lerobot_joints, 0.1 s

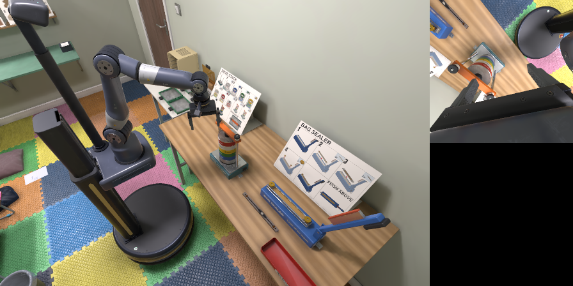R joints 37 22 80 0 78 79, 404 -259 359, 1 0 -100, -90 43 -1, 110. Torso joints 535. Base. Camera 47 -959 1051, 34 60 -72, 83 -55 -6
{"j1.pos": 37.0, "j2.pos": 21.5, "j3.pos": 80.2, "j4.pos": 0.1, "j5.pos": 77.8, "j6.pos": 78.6, "grip.pos": 100, "t1.pos": 534.6, "forward.pos": 0.0, "left.pos": 0.0, "turn_left.pos": 0.0}

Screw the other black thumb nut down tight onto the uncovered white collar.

{"j1.pos": 37.1, "j2.pos": 21.2, "j3.pos": 80.4, "j4.pos": 0.1, "j5.pos": 78.2, "j6.pos": 78.5, "grip.pos": 100, "t1.pos": 534.6, "forward.pos": 0.1, "left.pos": -0.1, "turn_left.pos": 0.0}
